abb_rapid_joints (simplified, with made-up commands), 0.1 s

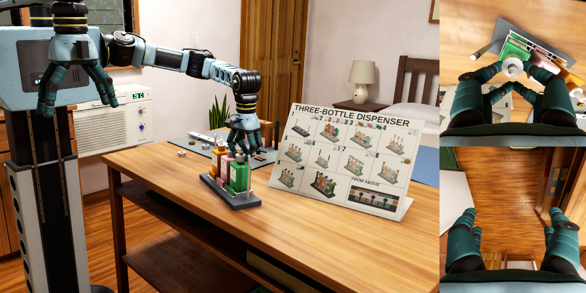R joints 115 21 -101 64 -69 99 133, 555 -125 383, 0 0 -100, 0 100 0, 112, tips 19 -66 131, 19 66 131, -19 66 131, -19 -66 131. L joints 62 64 -65 85 -102 88 -154, 501 402 147, 0 0 -100, -99 -12 0, 24, tips 19 20 130, 19 -20 131, -19 -4 126, -19 5 126. Torso joints 795. Base. Camera 1315 -444 548, -70 64 -31, 67 74 1
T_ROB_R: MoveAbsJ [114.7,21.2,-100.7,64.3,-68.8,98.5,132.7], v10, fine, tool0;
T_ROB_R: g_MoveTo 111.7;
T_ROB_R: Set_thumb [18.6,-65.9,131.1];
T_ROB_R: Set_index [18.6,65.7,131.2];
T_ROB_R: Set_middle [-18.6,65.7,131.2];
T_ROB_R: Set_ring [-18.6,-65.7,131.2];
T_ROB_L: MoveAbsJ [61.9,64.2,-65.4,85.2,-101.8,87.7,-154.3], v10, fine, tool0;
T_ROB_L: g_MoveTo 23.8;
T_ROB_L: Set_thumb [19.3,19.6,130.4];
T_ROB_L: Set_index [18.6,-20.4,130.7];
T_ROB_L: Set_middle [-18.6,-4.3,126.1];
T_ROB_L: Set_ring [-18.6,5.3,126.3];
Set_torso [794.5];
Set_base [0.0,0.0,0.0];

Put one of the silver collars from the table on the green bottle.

T_ROB_L: MoveAbsJ [62.1,64.0,-65.6,84.7,-101.8,87.2,-164.3], v30, fine, tool0;
T_ROB_L: g_MoveTo 8.8;
T_ROB_L: Set_thumb [18.8,-9.5,115.8];
T_ROB_L: Set_index [18.6,24.5,100.2];
T_ROB_L: Set_middle [-18.6,22.7,105.1];
T_ROB_L: Set_ring [-18.6,-22.4,106.2];
Set_base [0.1,0.1,0.0];
